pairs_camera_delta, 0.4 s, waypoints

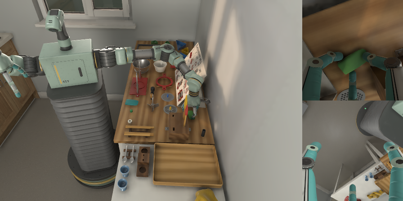R -605 -66 882, 0 74 67, 97 -16 17, 142, tips 0 -82 147, 71 41 147, -71 41 147. L 257 84 1304, 2 81 59, 15 58 -80, 50, tips 0 33 146, 29 -16 146, -28 -16 146. Base. Camera 959, 0 -74 -67

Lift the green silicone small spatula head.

R: position x=+0 y=+0 z=+0 rotation rx=+0.0 ry=+0.1 rz=+0.0 | L: position x=-1 y=+0 z=-1 grip=+7 thumb thumb_x=+0 thumb_y=+2 thumb_z=+0 index index_x=+2 index_y=-2 index_z=+0 middle middle_x=-4 middle_y=-2 middle_z=+0 | base forward=+0 left=+0 turn_left=-0.1
